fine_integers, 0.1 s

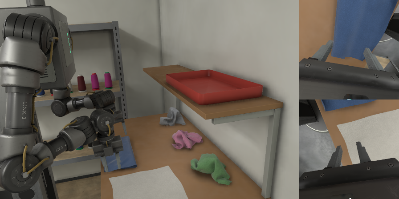R 251 -194 87, 7 0 -100, 100 -1 7, 39. L 291 84 91, 15 0 -99, -99 1 -15, 84. Base. Camera 258 -959 592, 20 93 -30, 97 -23 -7
25074,-19402,8715,21997,21681,763,3919,29092,8351,9101,-21305,21563,-1623,8446,0,0,0

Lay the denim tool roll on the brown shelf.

25086,-19362,8709,22001,21684,760,3919,31577,5340,7567,-21778,22050,-541,8446,3,1,5
